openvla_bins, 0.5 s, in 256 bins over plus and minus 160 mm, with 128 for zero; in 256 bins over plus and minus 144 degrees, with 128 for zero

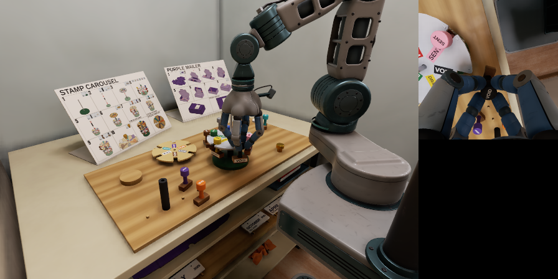R 93 8 696, 3 90 44, -36 42 -83, 20, tips 0 -18 157, 19 0 158, 0 21 157, -20 0 157. Base. Camera 452, -2 -90 -43

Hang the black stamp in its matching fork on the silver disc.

126 133 140 128 125 127 8 128 128 128 128 128 128 128 128 128 128 128 128 128 128 128
